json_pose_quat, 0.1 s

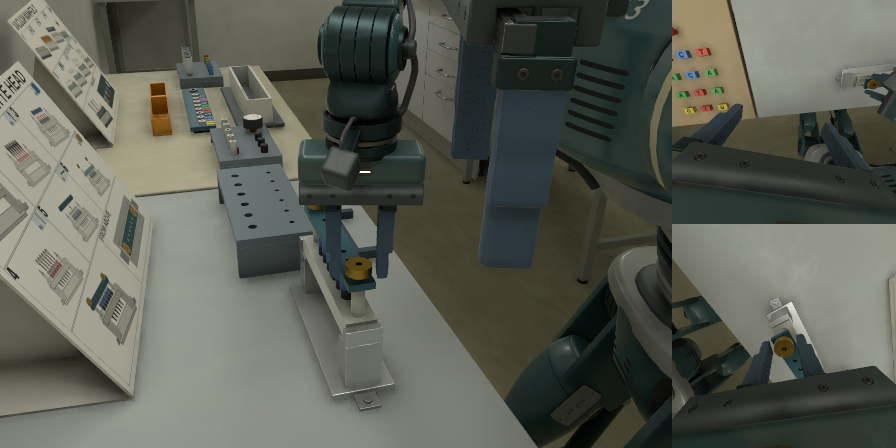R 341 108 147, 0 0 -100, 100 8 0, 34. L 273 351 341, 0 0 -100, 0 -100 0, 110. Base. Camera 325 633 458, 7 -89 -46, -100 -7 0
{"right": {"position": [0.341, 0.108, 0.147], "rotation": [0.001, 0.680, 0.733, 0.000], "gripper": 0.034}, "left": {"position": [0.273, 0.351, 0.341], "rotation": [0.000, 1.000, 0.001, 0.001], "gripper": 0.110}, "base": [0.000, 0.000, 0.000]}

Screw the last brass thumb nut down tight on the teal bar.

{"right": {"position": [0.340, 0.107, 0.147], "rotation": [0.001, 0.560, 0.828, 0.000]}}
